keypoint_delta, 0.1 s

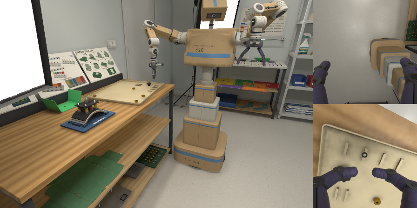R -26 394 1558, 1 100 1, -9 1 -100, 23, tips 0 -20 130, 0 19 130. L 596 200 1153, 0 100 0, -90 0 43, 126, tips 0 75 146, 0 -74 147. Base. Camera 485, -1 38 93, 100 2 0

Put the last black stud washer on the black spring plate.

R501538502500499504498499495t500500500i500500500 L500500500 B500500500
